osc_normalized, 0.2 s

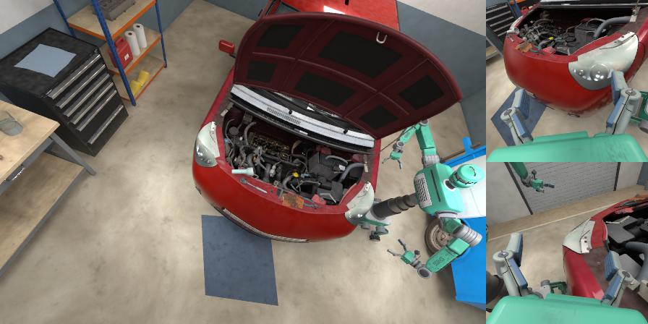R 364 -168 267, 26 94 -23, 85 -34 -40, 116. L 439 510 245, 64 -68 -36, -72 -69 3, 116. Base. Camera 1764 949 1633, -7 -48 -87, -96 -20 19

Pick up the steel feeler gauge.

[0.000, 0.006, 0.001, 0.000, 0.000, 0.000, -1.00, 0.000, 0.006, -0.003, 0.000, 0.000, 0.000, -1.00, 0.029, 0.267, -0.017]
